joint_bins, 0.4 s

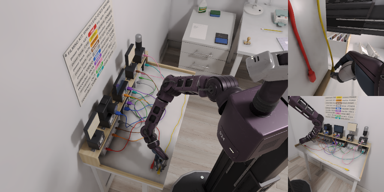R joints 17 52 -67 79 -48 51 -8, 305 -147 823, 48 63 -62, -80 60 -1, 0, tips 12 31 104, 13 51 105, 6 37 54, -9 34 49, -17 32 45. Torso joints 823. Base. Camera 556 296 2048, -22 -58 -78, -93 36 0

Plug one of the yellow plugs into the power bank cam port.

88 160 168 167 180 64 133 0 128 128 128 128 128 128 128 128 128 128 128 128 128 128 128 128 128 128 128
